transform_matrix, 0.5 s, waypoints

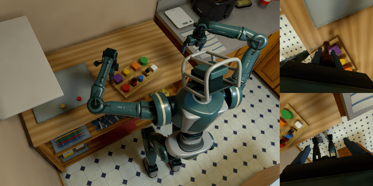R 386 -123 292, 1 0 -100, 0 -100 0, 110. L 399 390 154, 1 0 -100, 94 -35 1, 30. Base. Camera -404 555 1299, 47 -23 -85, -29 -95 10
right matrix: 1.000 0.000 0.007 0.386 0.000 -1.000 -0.004 -0.123 0.007 0.004 -1.000 0.292; gripper: 0.110
left matrix: 0.350 0.937 0.009 0.399 0.937 -0.350 -0.002 0.390 0.002 0.009 -1.000 0.154; gripper: 0.030
base: 0.000 0.000 0.000

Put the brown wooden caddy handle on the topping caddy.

right matrix: 1.000 0.000 0.007 0.386 0.000 -1.000 -0.004 -0.123 0.007 0.004 -1.000 0.291
left matrix: -0.057 0.998 0.000 0.439 0.998 0.057 -0.008 0.243 -0.008 -0.001 -1.000 0.160; gripper: 0.000
